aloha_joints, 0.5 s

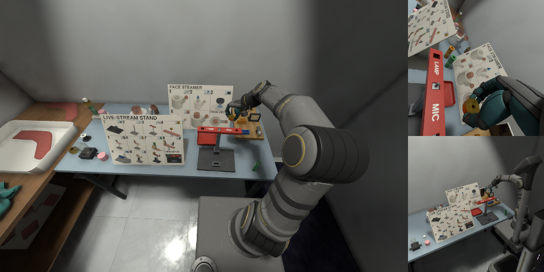R joints 25 12 22 101 31 45 -63, 511 44 1075, -1 0 -100, 75 66 0, 24, tips 12 20 104, 20 57 105, 5 57 105. Torso joints 577. Base. Head 2 52. Camera 15 162 1542, 62 2 -78, 4 -100 0
[0.440, 0.201, 0.384, 1.769, 0.541, 0.791, -1.106, 0.30, 0.012, 0.020, 0.104, 0.020, 0.057, 0.105, 0.005, 0.057, 0.105, 0.577, 0.000, 0.000, 0.000, 0.039, 0.900]

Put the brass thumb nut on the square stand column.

[0.325, -0.086, 0.479, 2.043, 0.238, 0.542, -0.285, 0.11, 0.014, 0.037, 0.100, 0.019, 0.049, 0.103, 0.005, 0.049, 0.102, 0.577, 0.000, 0.000, 0.000, 0.037, 0.897]
